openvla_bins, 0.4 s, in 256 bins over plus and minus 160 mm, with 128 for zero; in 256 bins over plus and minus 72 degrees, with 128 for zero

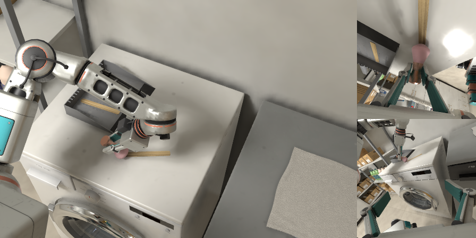R -62 437 969, -13 -56 82, 96 13 24, 144. L -208 78 1244, -62 30 73, -16 86 -49, 27. Camera 1952, 3 -61 -79

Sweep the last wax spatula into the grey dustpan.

128 128 128 128 128 128 255 141 128 129 128 128 128 0
